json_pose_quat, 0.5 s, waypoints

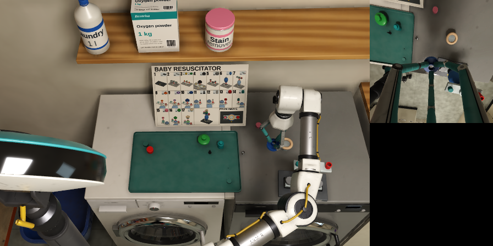R 576 -525 223, 0 1 -100, -33 -94 -1, 16, tips 0 -14 199, 11 7 199, -14 8 199. Base. Camera -194 -260 1564, 54 5 -84, 4 -100 -4
{"arm": {"position": [0.576, -0.525, 0.223], "rotation": [0.004, -0.986, 0.168, 0.001], "gripper": 0.016, "thumb": [0.000, -0.014, 0.199], "index": [0.011, 0.007, 0.199], "middle": [-0.014, 0.008, 0.199]}, "base": [0.000, 0.000, 0.000]}

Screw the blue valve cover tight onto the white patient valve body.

{"arm": {"position": [0.507, -0.648, 0.276], "rotation": [0.000, -0.992, 0.127, 0.001], "gripper": 0.002, "thumb": [0.000, -0.001, 0.194], "index": [-0.006, -0.001, 0.192], "middle": [0.004, -0.003, 0.191]}}
